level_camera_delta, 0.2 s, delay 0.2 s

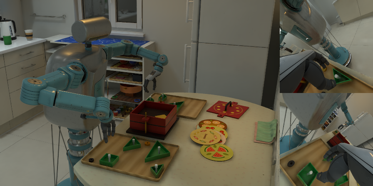R -150 712 1327, 1 100 1, 24 -1 97, 50, tips 15 14 125, 24 79 125, 6 79 125. L 69 754 2087, 0 100 0, 75 0 66, 50, tips 15 -14 124, 24 -80 126, 6 -79 125. Base. Camera 1614, 0 35 94, 100 1 0

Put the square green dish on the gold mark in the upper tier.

R497558495499500500501t500500500i500500500 L500520500500500500500t500500500i500500500 B500500500
